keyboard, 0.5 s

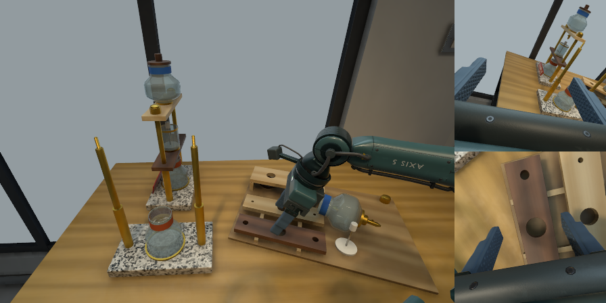R 122 380 385, -35 93 10, 31 1 95, 78. L -417 194 106, 8 7 99, 98 -16 -7, 110. Base. Head -28 29. Camera 463, 0 48 88, 100 0 0

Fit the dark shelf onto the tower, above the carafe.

R> d1 f3 w2 q1
